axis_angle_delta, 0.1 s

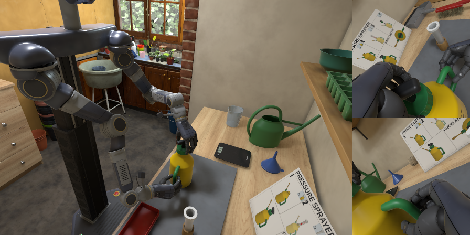R 491 24 125, 0 98 -21, 100 0 0, 18, tips 15 30 125, 21 64 125, 4 64 125, -13 65 122, -27 66 109. L 487 120 239, 0 -1 -100, -86 50 0, 56, tips 15 -11 124, 21 -82 125, 4 -81 125, -13 -75 121, -27 -77 109. Base. Camera 735 -578 855, -33 79 -51, 91 42 5

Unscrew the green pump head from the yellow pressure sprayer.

right position: 0.0 0.0 0.0; gripper: 1.8; thumb: 0.0 0.0 0.0; index: 0.0 0.0 -0.1; middle: 0.0 0.0 0.0; ring: 0.0 -0.1 0.0
left position: 0.1 0.0 -0.1; rotation: 0.02 0.01 1.00 28.0; gripper: 4.1; thumb: 0.2 -1.6 -0.1; index: 0.0 0.9 -0.1; middle: 0.0 0.6 -0.1; ring: 0.0 0.0 0.0; little: 0.0 0.0 0.0
base: 0.0 0.0 0.0
